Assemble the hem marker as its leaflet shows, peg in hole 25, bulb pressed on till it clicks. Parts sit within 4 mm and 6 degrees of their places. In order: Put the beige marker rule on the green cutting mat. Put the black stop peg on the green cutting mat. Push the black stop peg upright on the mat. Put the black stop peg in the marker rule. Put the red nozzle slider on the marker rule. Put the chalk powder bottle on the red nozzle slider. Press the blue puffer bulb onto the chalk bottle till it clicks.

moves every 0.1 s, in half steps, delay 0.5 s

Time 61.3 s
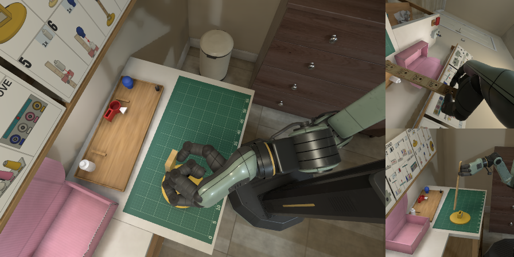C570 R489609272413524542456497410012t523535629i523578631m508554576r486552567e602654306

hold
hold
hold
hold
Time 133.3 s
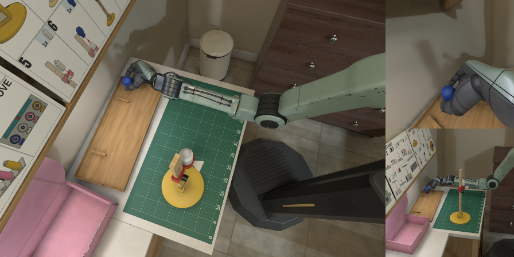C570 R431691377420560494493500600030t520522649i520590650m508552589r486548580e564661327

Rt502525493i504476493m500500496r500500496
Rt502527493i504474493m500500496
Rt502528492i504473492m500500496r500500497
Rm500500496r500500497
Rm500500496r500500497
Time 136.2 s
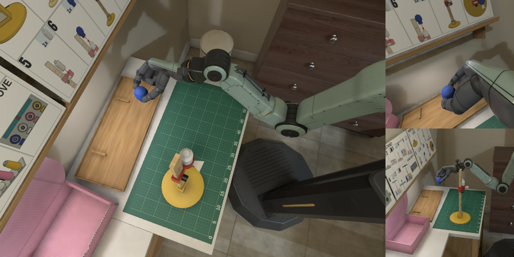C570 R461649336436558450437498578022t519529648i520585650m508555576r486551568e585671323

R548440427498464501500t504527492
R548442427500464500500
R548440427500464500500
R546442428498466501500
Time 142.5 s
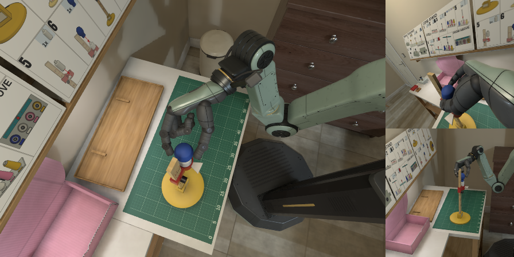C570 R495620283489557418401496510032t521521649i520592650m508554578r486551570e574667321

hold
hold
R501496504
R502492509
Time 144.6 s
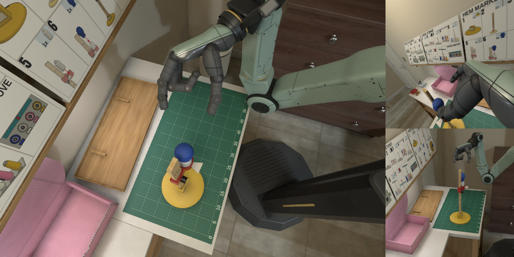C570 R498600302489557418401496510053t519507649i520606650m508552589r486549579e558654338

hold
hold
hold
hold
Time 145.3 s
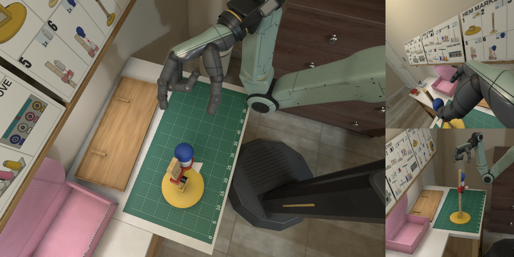C570 R498600302489557418401496510053t519507649i520606650m508552589r486549579e558654338

done
